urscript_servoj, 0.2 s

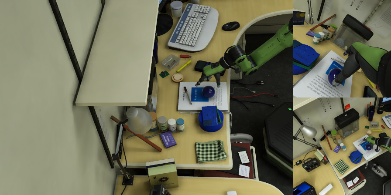R joints 32 26 119 -109 34, 551 -340 116, 19 -8 -98, 76 -62 20, 68, tips 15 -10 124, 15 102 125, 6 44 75, -10 40 66. Torso joints 494. Camera 1475 540 1452, -36 -57 -74, -77 63 -12
servoj([0.5503, 0.4592, 2.0769, -1.9021, 0.6004])
rq_move(73)
set_thumb([0.015, -0.010, 0.124])
set_index([0.015, 0.102, 0.125])
set_middle([0.006, 0.044, 0.075])
set_ring([-0.010, 0.040, 0.066])
set_torso([0.494])

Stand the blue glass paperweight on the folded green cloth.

servoj([0.5305, 0.4905, 2.0601, -1.9493, 0.6264])
set_index([0.015, 0.104, 0.125])
